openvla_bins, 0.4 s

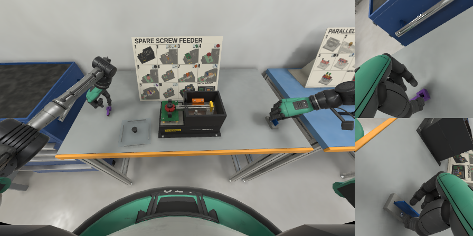R 453 3 593, -1 34 94, -100 2 -1, 10, tips 15 29 124, 15 64 126, 6 43 74, -10 40 66, -21 39 60. L -361 -68 642, 8 57 82, 98 -21 5, 11, tips 15 -28 124, 15 -66 126, 6 -43 74, -10 -40 66, -21 -39 60. Base. Head 0 52. Camera 1414, 0 -60 -80

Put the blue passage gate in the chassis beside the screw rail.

129 129 129 128 128 128 7 128 130 128 128 126 128 128 129 128 128 128 127 129 128 128 128 128 128 128 128 128 30 128 128 128 128 128 128 128 128 128 128 128 128 128 128 128 128 128 128 128 128
